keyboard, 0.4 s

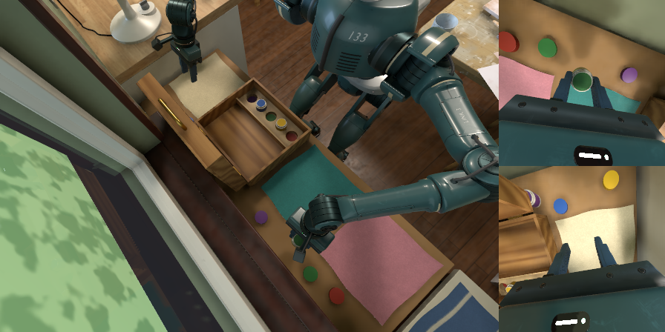R -282 673 602, -19 97 -16, -65 -1 76, 46. L 67 738 43, -19 96 -20, -71 1 70, 36. Base. Camera 829, -10 93 34, 99 10 0

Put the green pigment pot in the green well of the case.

L> r25 w71 e12 x10
